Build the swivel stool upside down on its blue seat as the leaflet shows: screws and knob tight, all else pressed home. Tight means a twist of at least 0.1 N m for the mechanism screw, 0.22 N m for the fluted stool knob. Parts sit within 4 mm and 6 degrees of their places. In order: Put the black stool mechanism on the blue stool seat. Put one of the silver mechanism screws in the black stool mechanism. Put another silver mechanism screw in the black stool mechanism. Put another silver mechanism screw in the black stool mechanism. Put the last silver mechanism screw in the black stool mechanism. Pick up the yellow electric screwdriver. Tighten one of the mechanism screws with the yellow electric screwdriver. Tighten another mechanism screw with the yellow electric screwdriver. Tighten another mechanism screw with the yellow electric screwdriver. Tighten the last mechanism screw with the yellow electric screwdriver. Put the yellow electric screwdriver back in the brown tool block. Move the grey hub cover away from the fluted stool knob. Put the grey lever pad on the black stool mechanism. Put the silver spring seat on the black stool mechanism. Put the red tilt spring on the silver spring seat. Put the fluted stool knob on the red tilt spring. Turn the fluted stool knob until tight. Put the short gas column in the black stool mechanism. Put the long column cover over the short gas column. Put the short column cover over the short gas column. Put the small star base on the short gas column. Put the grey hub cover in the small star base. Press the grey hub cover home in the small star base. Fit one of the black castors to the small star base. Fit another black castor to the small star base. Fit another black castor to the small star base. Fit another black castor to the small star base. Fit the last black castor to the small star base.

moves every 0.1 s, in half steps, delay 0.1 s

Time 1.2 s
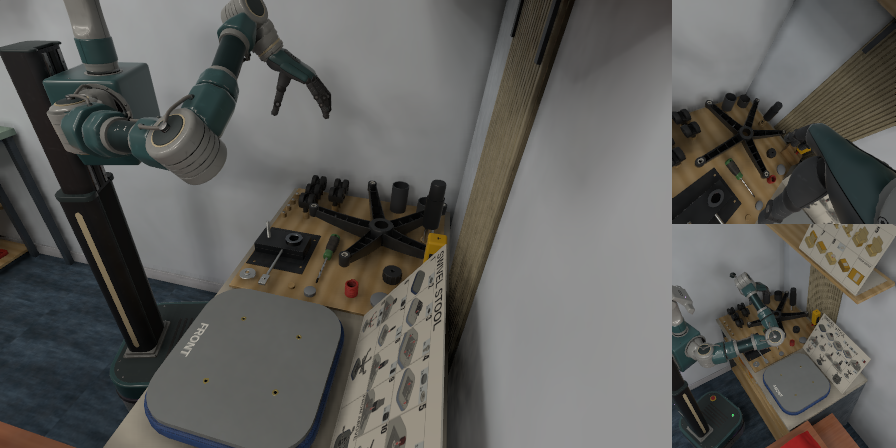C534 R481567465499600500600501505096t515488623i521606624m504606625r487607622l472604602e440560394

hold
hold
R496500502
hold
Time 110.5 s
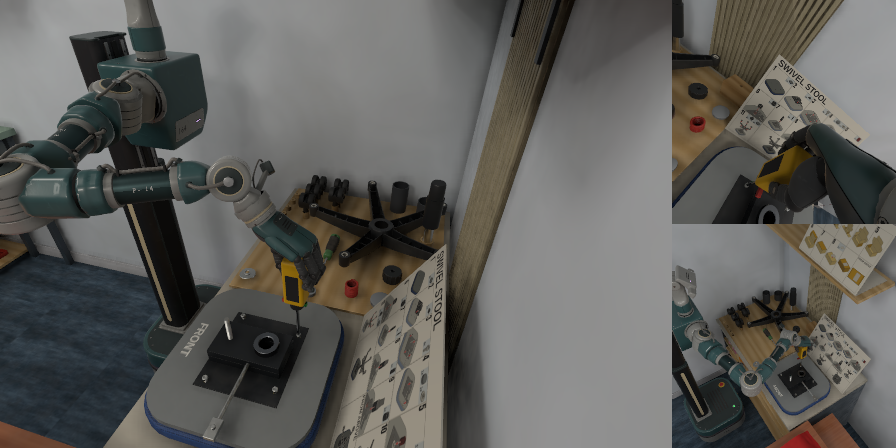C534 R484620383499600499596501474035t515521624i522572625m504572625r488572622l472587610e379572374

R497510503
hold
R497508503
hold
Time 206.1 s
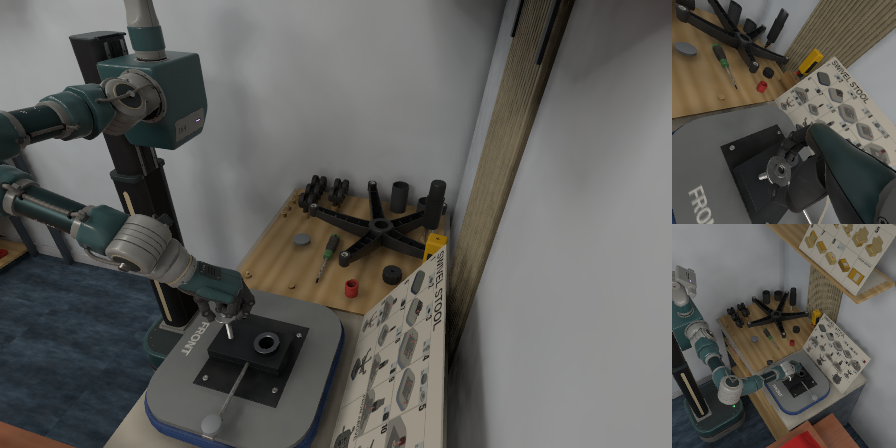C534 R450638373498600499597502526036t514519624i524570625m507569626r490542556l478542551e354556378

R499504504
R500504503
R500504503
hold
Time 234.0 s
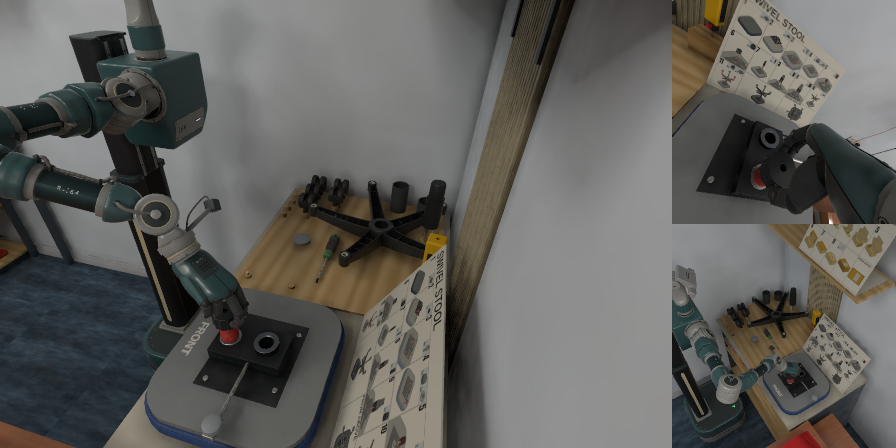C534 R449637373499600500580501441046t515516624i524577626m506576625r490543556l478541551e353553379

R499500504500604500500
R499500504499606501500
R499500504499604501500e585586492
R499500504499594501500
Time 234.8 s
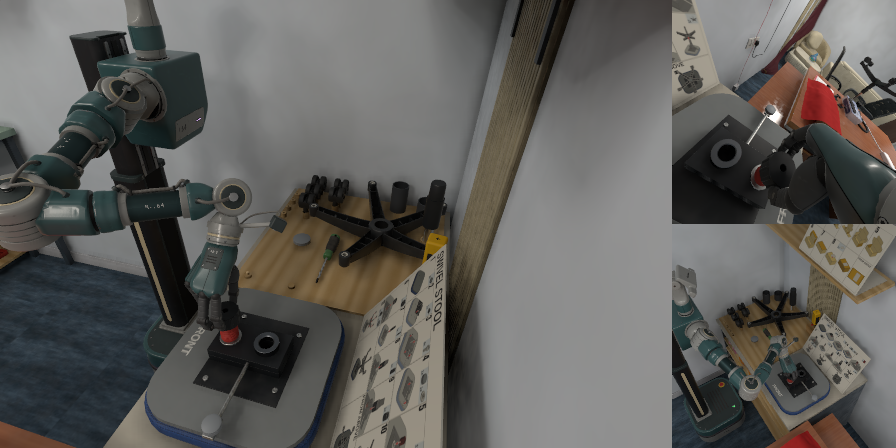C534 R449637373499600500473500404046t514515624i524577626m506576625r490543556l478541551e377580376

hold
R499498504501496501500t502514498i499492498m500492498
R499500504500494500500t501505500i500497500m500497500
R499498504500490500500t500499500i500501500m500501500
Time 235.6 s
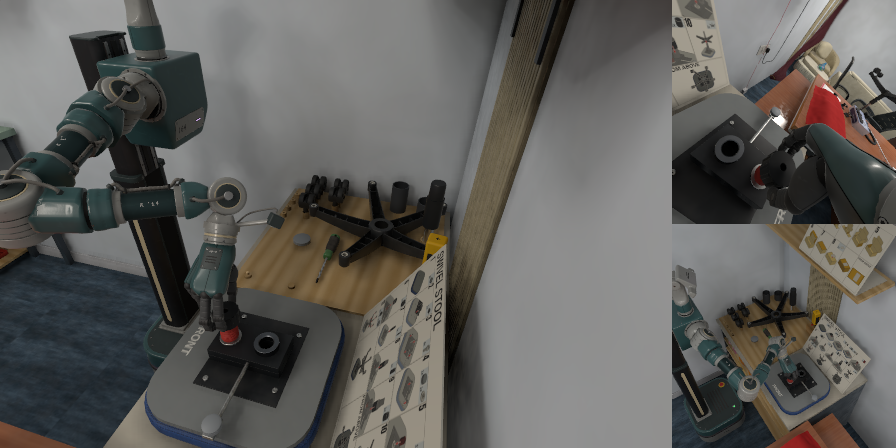C534 R449637373499600500483500402050t515514624i524579626m506578626r490543556l478541551e375579375

R499498501501412499500t500492500i500509499m500510499r500500503l500500503
R496498502501400499500t501494500r500499503l500499503
R496498502500398500500i500503500m501504500r500498507l501498505
R499498501500398500500
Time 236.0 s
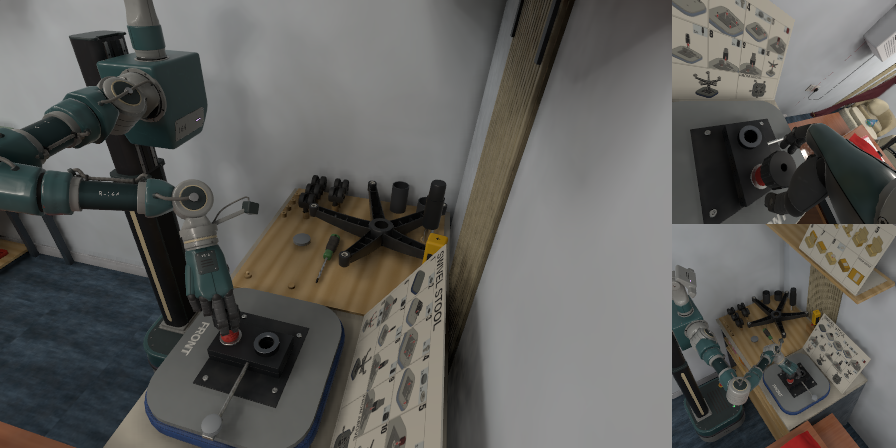C534 R449637373498600500548501412067t515506624i524588625m506588625r490542559l478541554e361566376

R499496501501400499500r500500504l500500503
R499496501500416497500m500499500r500500502l500500502
R499496499500436497500r500500502l500500502
R500498500501446499500
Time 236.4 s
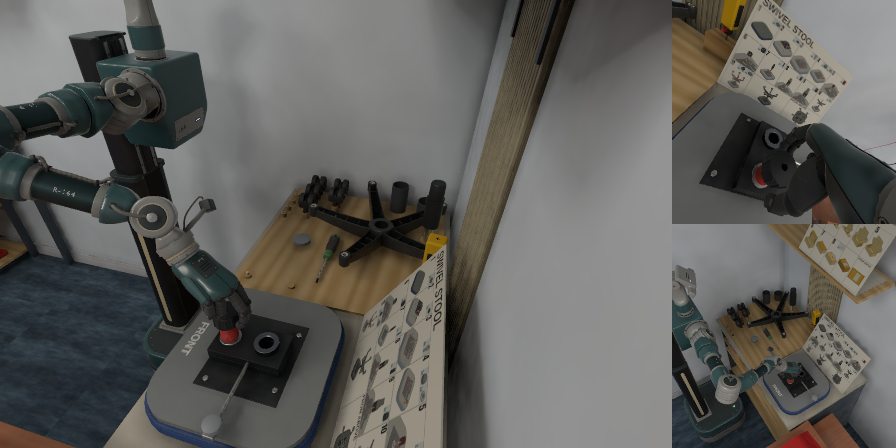C534 R449637374498600499592501461067t515506624i524587626m507588625r490541565l478539558e352553379

R500498500501448499500
R500498500499448499500
R500498500499448499500
R500498503500458500500
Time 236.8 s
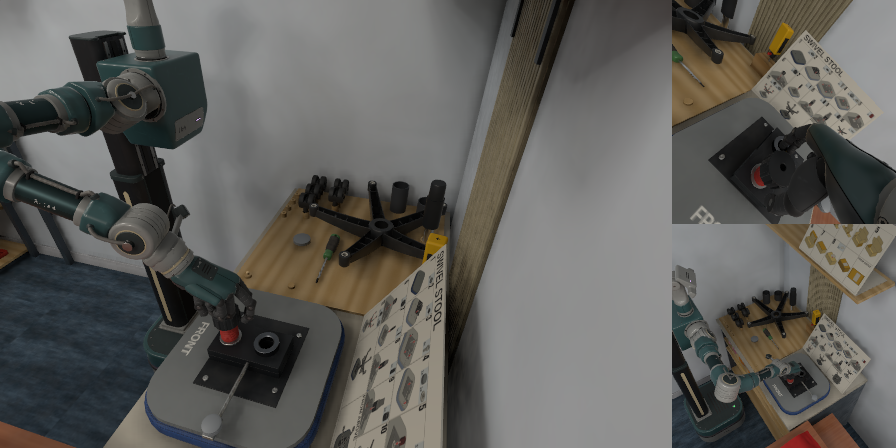C534 R449637373499600499600501498066t515506624i524587626m507587625r490541566l478539559e352550380

R500498506501478499500
hold
hold
hold
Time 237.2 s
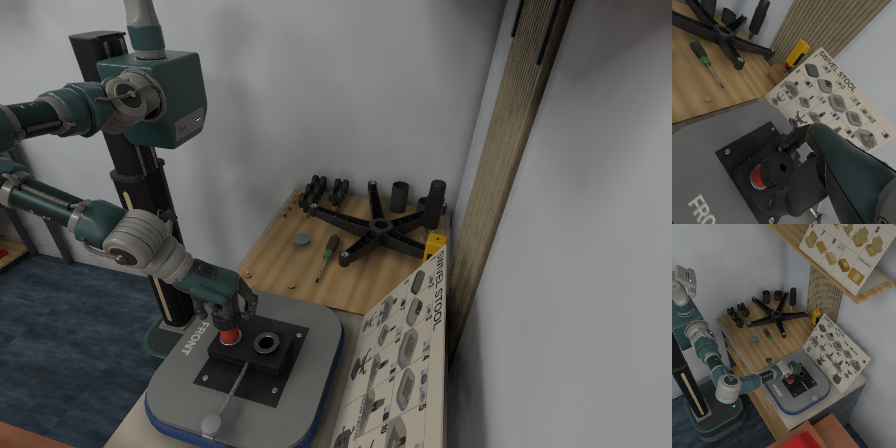C534 R449637373500600500599500512066t515506624i524587626m507587625r490541566l478539559e352552379

Rt500506500i500495500m500495500
hold
Rm500495500
Rt500504500i500495500m500495500
Rt500504500i500495500m500495500
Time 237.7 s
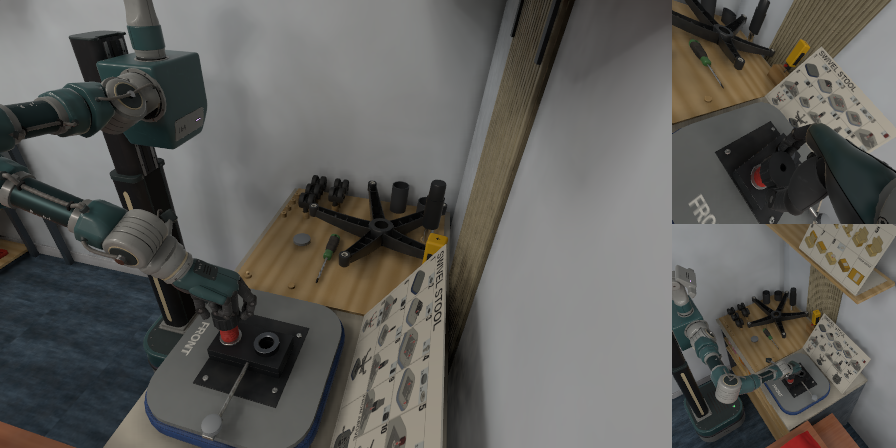C534 R449637373499600500599501512056t515511624i524583626m506583625r490541566l478539559e352552379

Rt500504500i500495500m500495500
Rt500504500i500495500m500495500
Rt500504500i499497500m500497500
Rt501520496i499490498m500490497r500500498l501500499
Rt502535491i498483497m499484495r500500497l501500497
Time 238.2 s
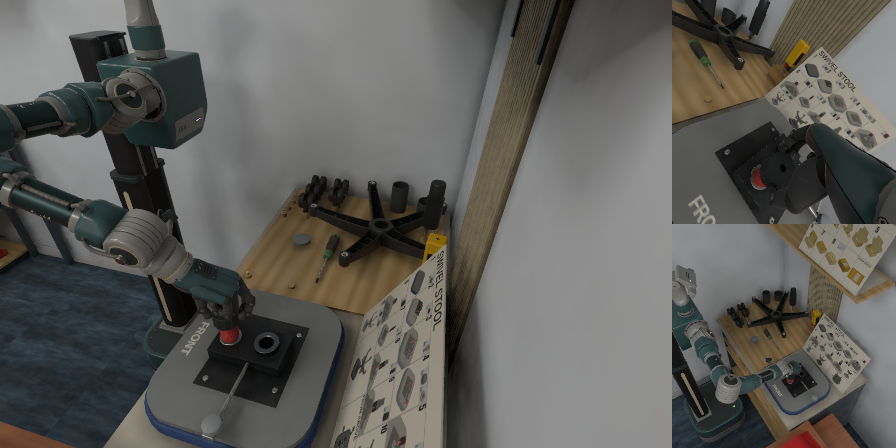C534 R449637373499600500599501512049t515514624i524578626m506578626r490541566l478539559e352552379

R497500503499508501500t503541487i498480495m499480493
R499498501499528501500r500500497l501500497
R499498501500544500500t504541487i498478495m500478493r500500497
R499500501500548500500t504541486l500500498e496498502
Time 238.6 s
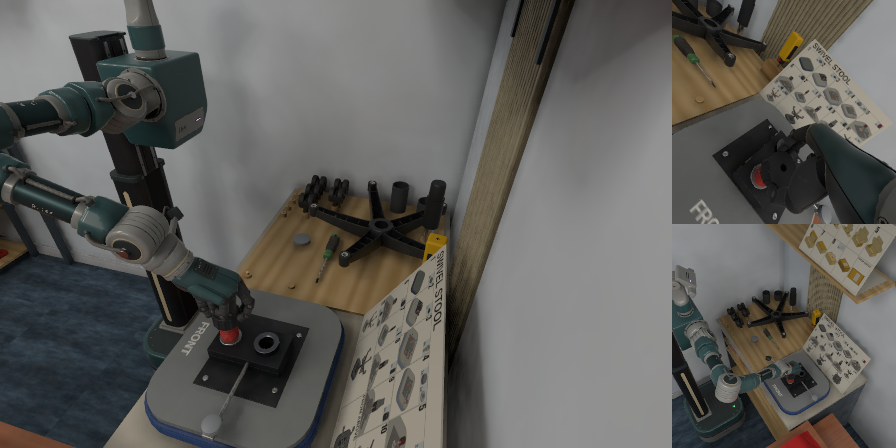C534 R449637373499600500600501499045t515517624i524577625m506577625r490540562l479539556e353551379

R497500503500550500500r500500497l500500498
R497500503500550500500
R497500503500558500500r500501497l500501498
R497500503500572500500
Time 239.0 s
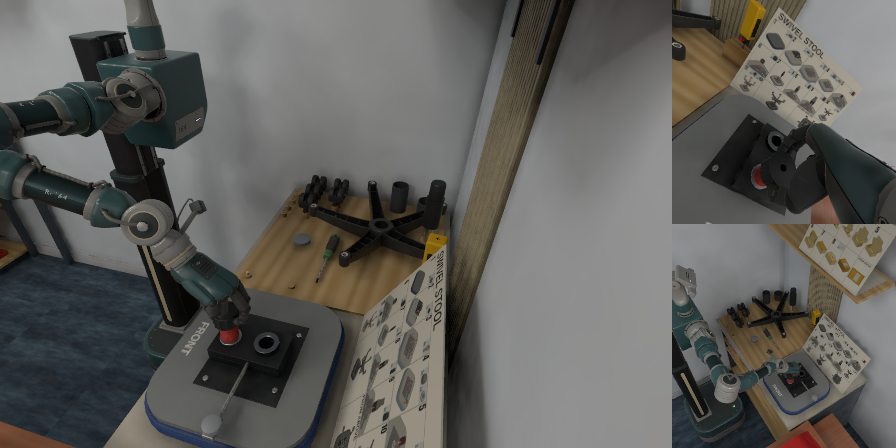C534 R449637373499600500595501468045t515517624i525576625m507577625r490540559l479539554e352551380

R499500501499580499500
R500500503500578500500r499501499l500501499
R500498503500564500500
R499498501500536500500
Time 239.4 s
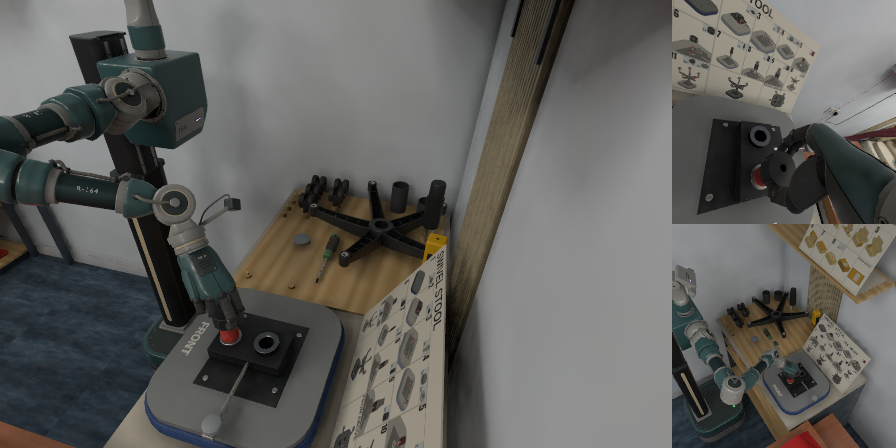C534 R449637373499600500560501420045t515517624i525576625m507577625r490542557l479541552e356559377

Rt505541486r500501499l500501499
hold
hold
R497500503500522500500
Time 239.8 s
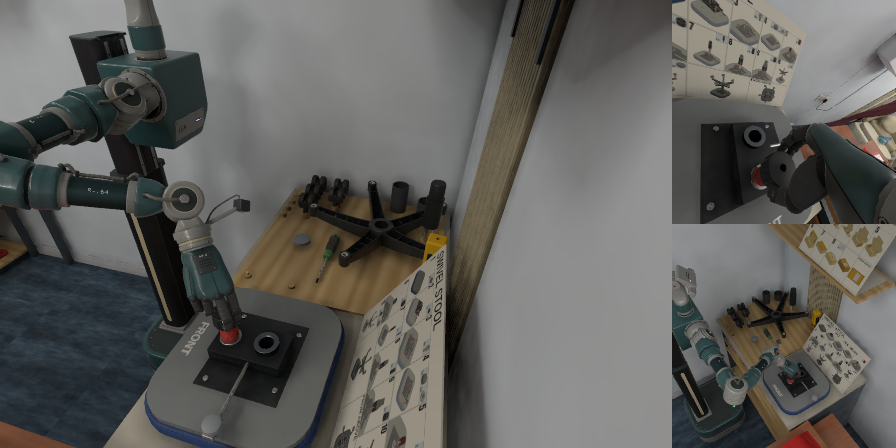C534 R449636373499600500552500414045t516517624i525576625m507577625r490542556l478542551e358562377

R497500503500546500500
R500500503500572500500
R500500503500590500500
R499500504499588501500
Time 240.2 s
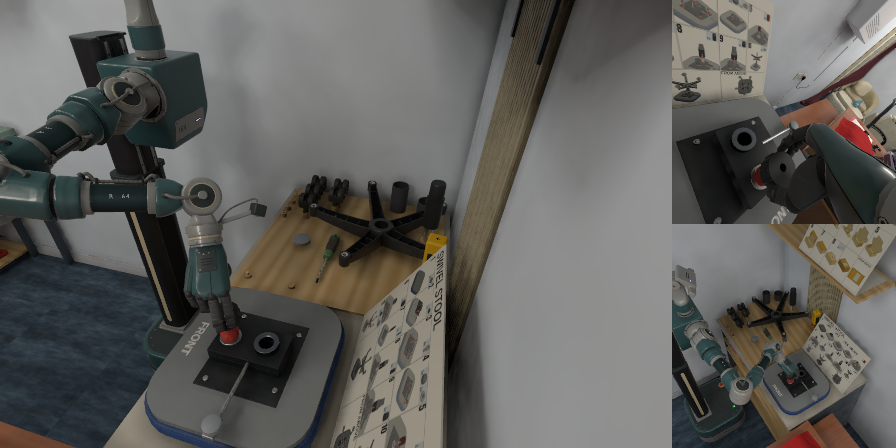C534 R449636373500600500523500403045t516517624i525576625m507577625r490543556l478542551e365570375

R499500504499574501500
R499500504500544500500
R499498504501516501500
hold
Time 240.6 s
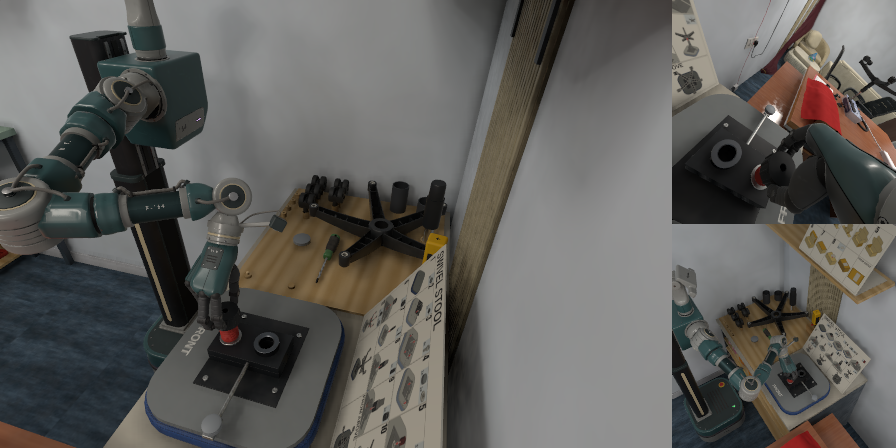C534 R449636373500600500471500404045t516517624i525576625m507577625r490543556l478542551e377582376

hold
R497500503500496500500t503532491i497483496m499483495
R497500503500494500500t501511499i499494500m500494499
R499498504500490500500t500499500i500501500m500501500
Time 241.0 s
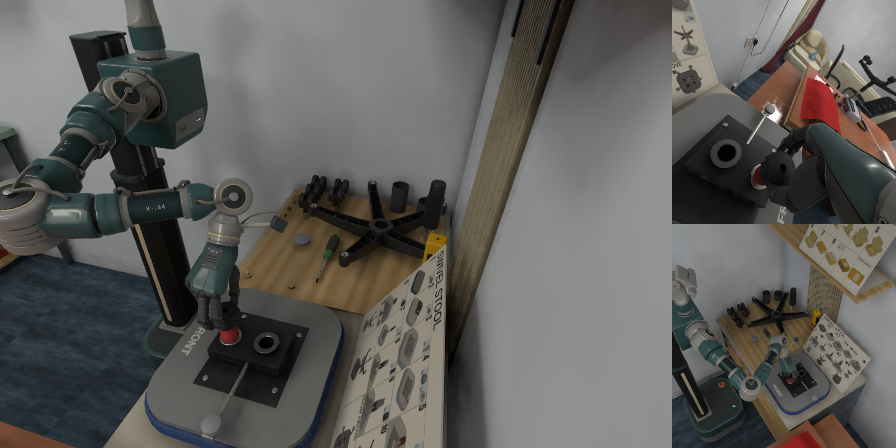C534 R449636373499600500472500404045t517516624i525576625m507577625r490543556l478542551e377583376

R499500504500486500500t499499500i500501500m500501500
R500500503500478500500t499499500i500501500m500502500
R500498503500464500500t499498500i500501500m500502500
R499498501499440499500t499494500i500505500m500505500r500499501l500499501
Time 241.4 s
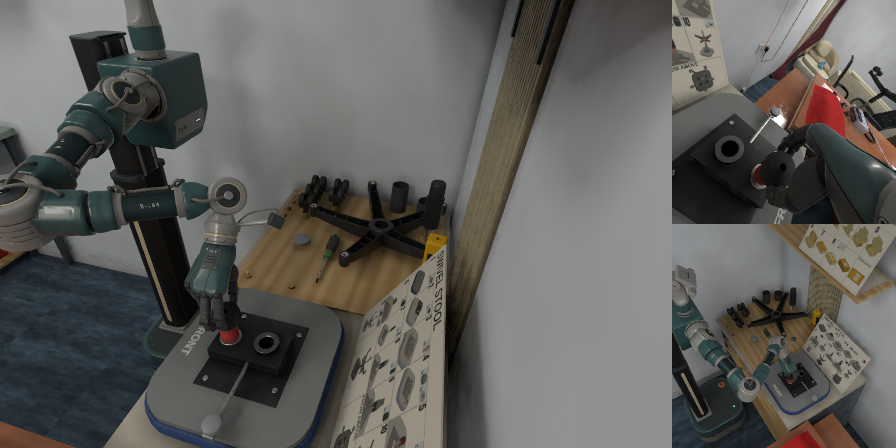C534 R449637374499600500485500401050t517514625i525579626m507580626r490543556l478542551e375581376

R499498501499418499500t499491499i499511499m500510499r500497503l500500503
R497498503500408500500t499493500r500498506l500499504
R497498503500404500500i499504500m500503500l501498506
R499498501501404499500t500499500i499499500r500500503
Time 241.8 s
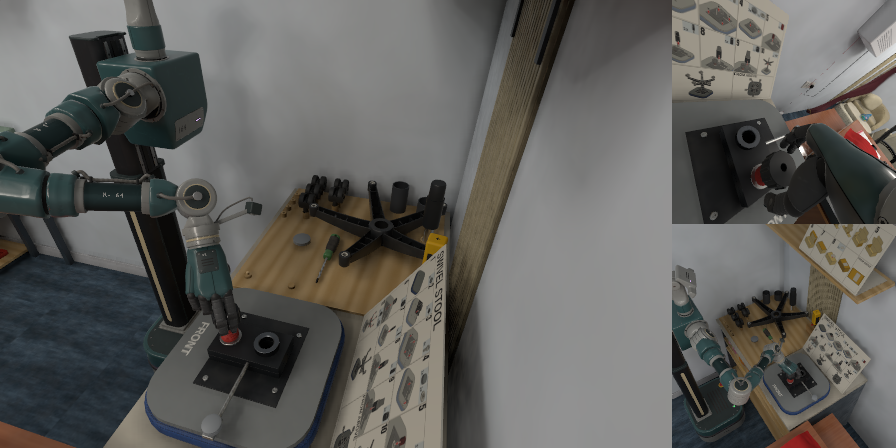C534 R449637374498600500543500410068t515506624i524589625m507589625r490540561l478541554e363568376

R499496501501406499500t500501500r500500502l500500502e451430518
R499496501501418499500r500500502l500500502
R500496500501428499500r500500502
R500498500501434499500r500500502l501499502
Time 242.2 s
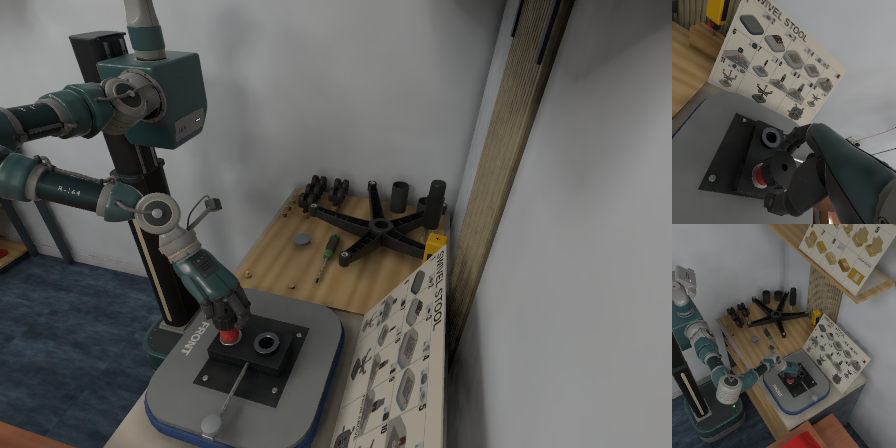C534 R449637374498600500588502453066t515506624i523588625m507588625r490540564l478540558e353554379

R500498500500442497500r500500502
R500498500500450497500
R499498501499460499500
R499498501499478499500
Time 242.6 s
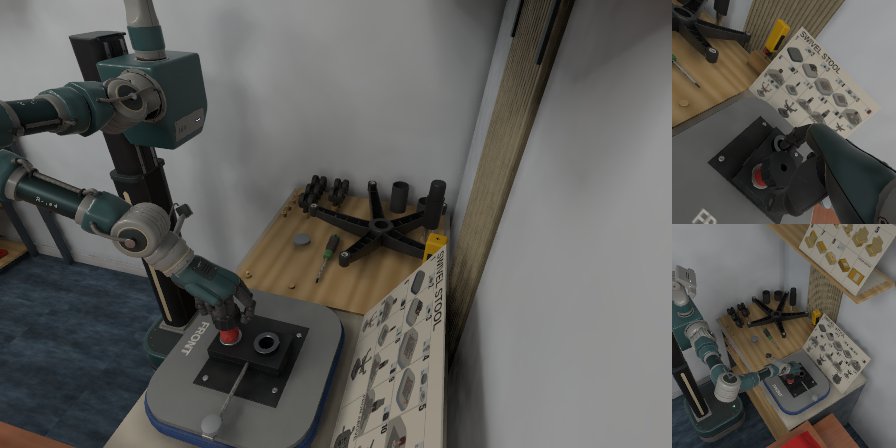C534 R449637373499600500600501492066t515506624i523588625m507588625r490540566l479539560e352550380

R500498503
hold
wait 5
R500500506t500505500i500494500m499495500
hold
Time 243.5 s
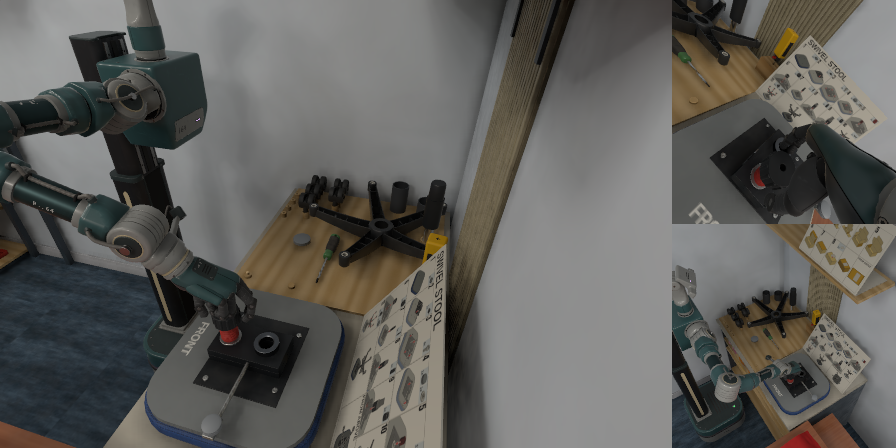C534 R449637373499600499600501498066t515506624i523588625m507588625r490540566l479539560e353550380

Rt500505500i500494500m500495500
Rt500504500i500495500m500495500
Rt500504500i500495500m500495500
Rt500504500i500495500m500495500
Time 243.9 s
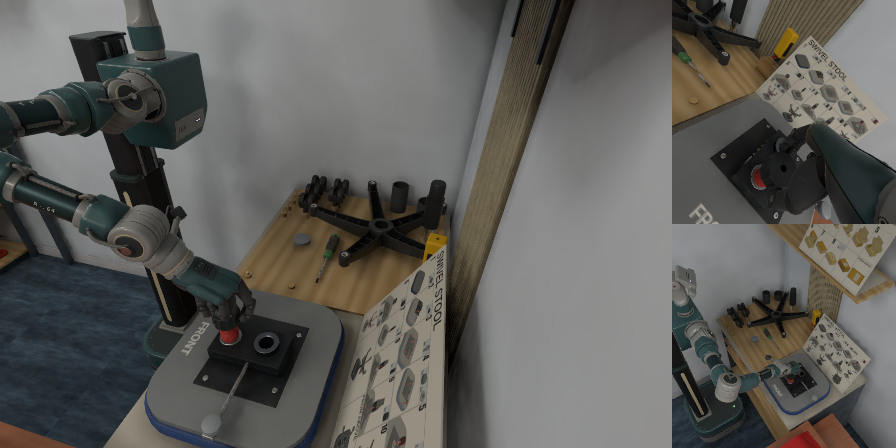C534 R449637373499600499600501498054t515512624i523580625m506581626r490540566l479539560e353550380

Rt500504500i501500500m500495500
Rt500505500i500498500m500497499
Rt501521497i499490499m500490497r500501498l500500498
Rt503535491i498482497m500483495r500500497
R499498501500510500500t503540487i498479495m499480493r500500497l501500497
R497498503500528500500t504541486i498477495m499478493r500500497
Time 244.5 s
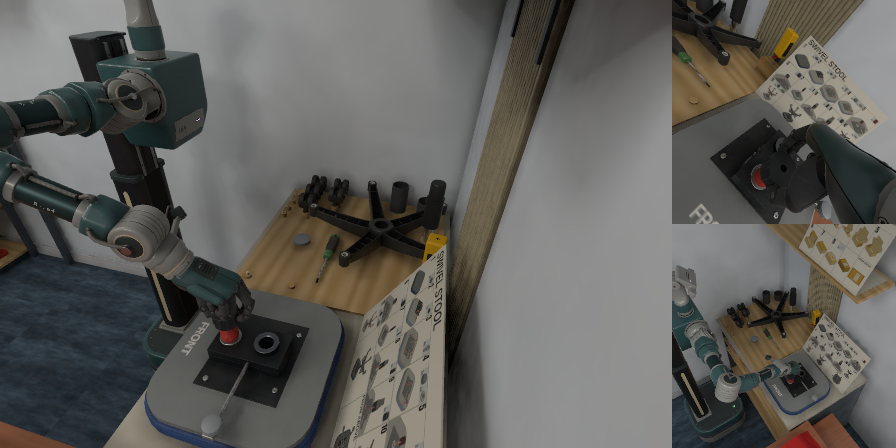C534 R449637373499600499600501498046t515516625i524577625m506577625r490540564l479539558e353550380

R499498504500544500500r500500497l501501497
R499498504500554500500r500500497e496518499
R499498504500560500500r500500497l500500498e493536496
R499498504500566500500r500501497l500500498
